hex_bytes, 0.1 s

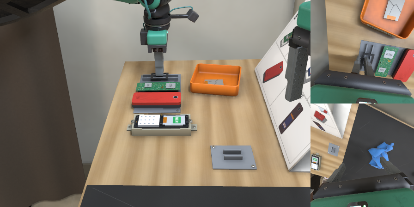R 198 238 369, 0 100 0, 47 0 -88, 110. L -8 429 910, 0 100 1, -7 1 -100, 13. Camera 452, -2 51 86, 100 5 0

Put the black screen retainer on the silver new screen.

8008008008008008000007FD8017E67F97FC80197C
